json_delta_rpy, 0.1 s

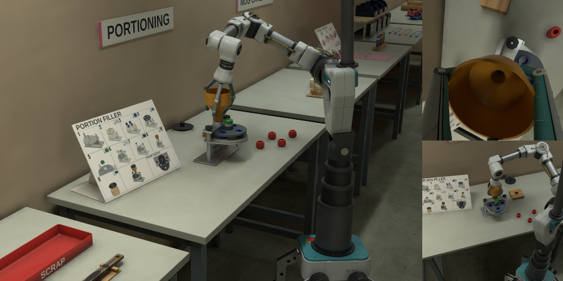R 542 -30 194, 22 -12 -97, -72 65 -24, 54, tips 0 -39 198, 29 18 198, -23 14 196. Base. Camera 655 2280 900, -4 -94 -34, -100 4 0

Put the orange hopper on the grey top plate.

{"arm": {"position": {"x": 0.2, "y": 0.0, "z": -1.4}, "grip": 0.22}}
